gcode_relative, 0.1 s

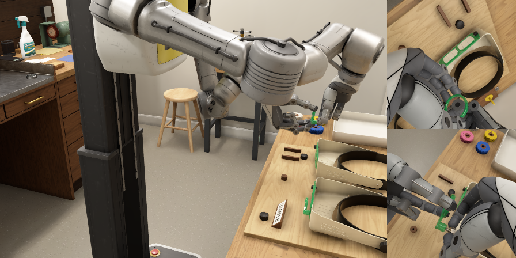R 549 13 1052, -24 -39 -89, -9 92 -38, 1, tips 18 38 122, 19 64 124, 6 47 80, -11 44 71. L 519 44 1061, 99 9 -7, 8 -11 99, 30, tips 14 -24 134, 26 -70 135, 7 -70 135, -11 -47 60. Base. Camera 571 -1009 1466, -33 85 -40, 93 36 0

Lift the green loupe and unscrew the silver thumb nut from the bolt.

T1 G91 G1 X-0.3 Y-0.8 Z0.2 A5.2 B0.3 C-0.9 S0.4
T2 G91 G1 X0.0 Y-2.8 Z-5.3 A-12.5 B-0.9 C1.0 S14.6
T2 M100 (thumb) 0.9 -3.6 -1.9
T2 M100 (index) -0.4 2.0 -0.9
T2 M100 (middle) -0.8 1.0 -1.0
